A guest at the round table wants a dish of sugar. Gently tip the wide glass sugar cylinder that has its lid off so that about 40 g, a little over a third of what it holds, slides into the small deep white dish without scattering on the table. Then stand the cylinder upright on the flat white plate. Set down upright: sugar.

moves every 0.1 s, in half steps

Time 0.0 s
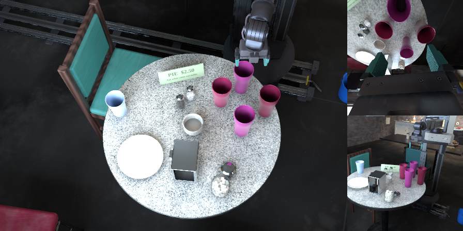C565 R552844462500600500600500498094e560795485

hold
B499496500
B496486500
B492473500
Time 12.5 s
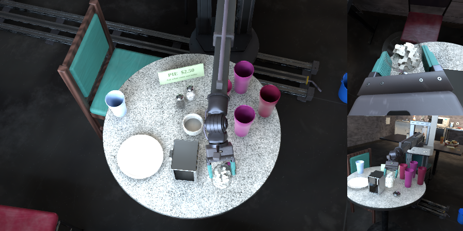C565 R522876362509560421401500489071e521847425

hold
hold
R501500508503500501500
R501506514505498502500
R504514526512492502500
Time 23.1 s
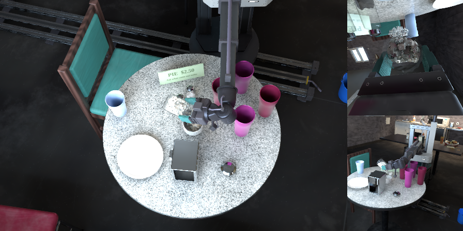C565 R486892437413538531466500406071e531873447

R480514508496500491500
R487528505493500483500
R491534504492500480500
R491536504491500478500
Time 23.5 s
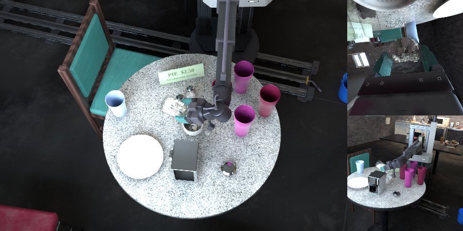C565 R483897438418549529466500406071e526873449

R491536504491500478500
R493532503492500480500
R497518503495500487500
hold
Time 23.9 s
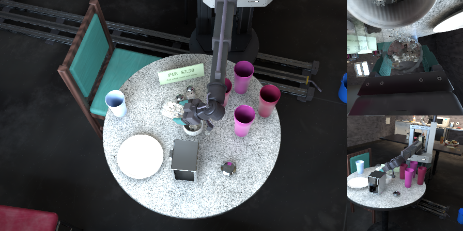C565 R481903439426562526466500406071e521873451

hold
hold
hold
hold
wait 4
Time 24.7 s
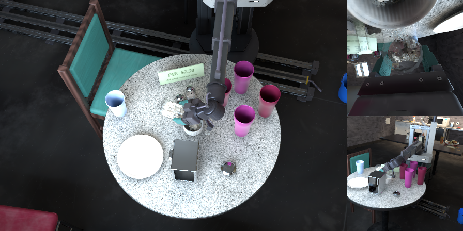C565 R481904439426562526466500406071e521873451

R502486499503500507500
R505474496506500515500
R507470495508500520500
R507468497508500520500
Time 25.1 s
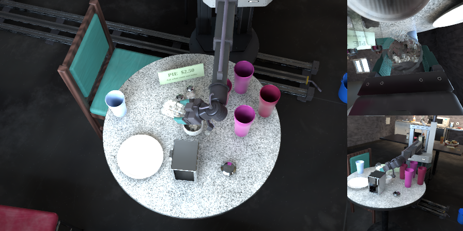C565 R482900439421555528466500406071e523873450

R510468498508500520500
R507466497508500520500
R498466501508500520500
R493466503508500520500
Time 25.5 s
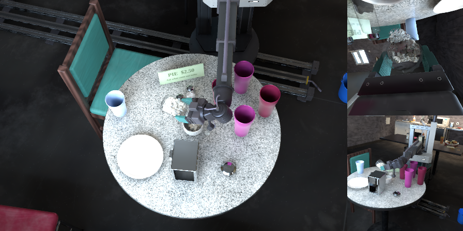C565 R483894438415543531466500406071e527873448

R512478497
R531490490
R507496497
R476496510
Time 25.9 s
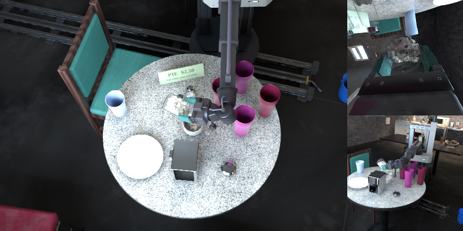C565 R485890437412536532466501406071e530873447

R491498504
R525498492
R509498496
R478498509
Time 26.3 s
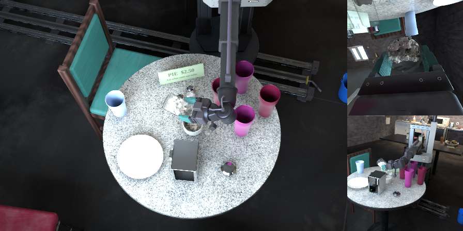C565 R486890437412536532466501406071e530873447

R491498504501500502500
R525498492
R509498496
R476498510
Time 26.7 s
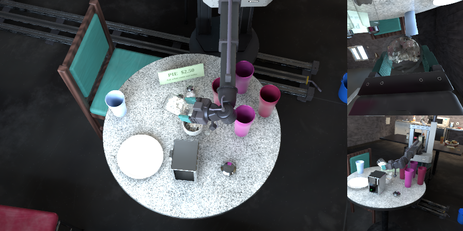C565 R486890437412536532466501406071e530873447

R491498504
R527498492
R520498492
R493502503500500500500
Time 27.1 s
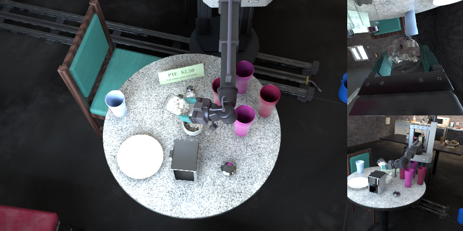C565 R486890437412536532466501406071e531873447

R480518508496500491500
R485532506493500481500
R489540504490500476500
R491540504490500474500
